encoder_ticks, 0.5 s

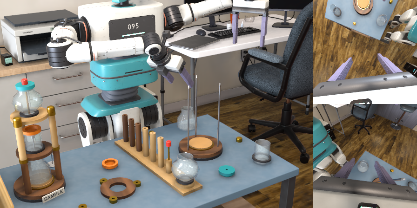R joints 91 26 -87 98 -57 62 -50, 371 83 211, -29 62 -73, 90 43 0, 78. L joints 127 67 -98 98 -71 113 -26, 400 380 329, 0 0 -100, -87 -50 0, 100. Torso joints 392. Base. Camera 1709 -756 779, -81 44 -39, 49 87 -2
3083,2341,1054,3166,1400,2753,1477,78,3497,2808,932,3163,1241,3339,1754,100,392,0,0,2048

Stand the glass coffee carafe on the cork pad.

2951,2293,1009,3122,1371,2652,1371,78,3497,2807,932,3163,1241,3340,1754,100,392,0,0,2048
